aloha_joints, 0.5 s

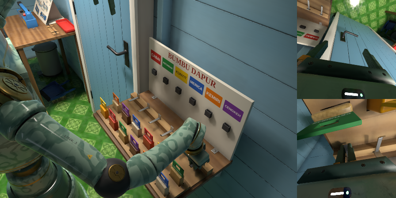R joints 46 54 -45 73 87 -86 36, 527 -462 36, 21 -1 -98, 1 100 -1, 9. L joints 131 25 -104 79 150 -122 102, 522 164 445, 18 14 -97, -16 98 11, 110. Torso joints 380. Base. Camera 98 -777 780, 44 63 -64, 82 -57 0
[2.291, 0.429, -1.806, 1.383, 2.625, -2.133, 1.779, 1.00, 0.801, 0.944, -0.791, 1.282, 1.511, -1.502, 0.625, 0.08, 0.380, 0.000, 0.000, 0.000]

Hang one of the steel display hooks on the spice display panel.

[2.291, 0.430, -1.807, 1.384, 2.625, -2.133, 1.779, 1.00, 0.856, 0.985, -0.783, 1.351, 1.584, -1.611, 0.694, 0.00, 0.381, 0.000, 0.000, 0.000]
